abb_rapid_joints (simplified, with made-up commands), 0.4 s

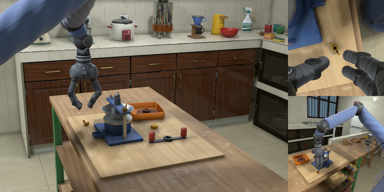R joints 127 11 -113 113 -62 28 31, 621 94 109, -1 -1 -100, -94 34 0, 22, tips 0 -23 176, 15 21 178, -15 22 178. Torso joints 549. Base. Camera 207 -1338 616, 41 86 -30, 90 -43 2
MoveAbsJ [127.2,10.5,-113.0,112.6,-61.9,28.1,31.3], v10, fine, tool0;
g_MoveTo 21.9;
Set_thumb [0.0,-22.9,176.3];
Set_index [15.2,21.2,178.3];
Set_middle [-15.2,21.7,177.9];
Set_torso [549.1];
Set_base [0.0,0.0,0.0];

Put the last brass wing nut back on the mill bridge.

MoveAbsJ [125.2,9.0,-114.3,113.2,-59.6,25.0,28.6], v100, fine, tool0;
g_MoveTo 21.5;
Set_thumb [0.0,-22.4,176.6];
Set_index [15.2,21.1,178.3];
Set_middle [-15.2,21.8,177.9];
Set_base [0.0,0.1,0.0];
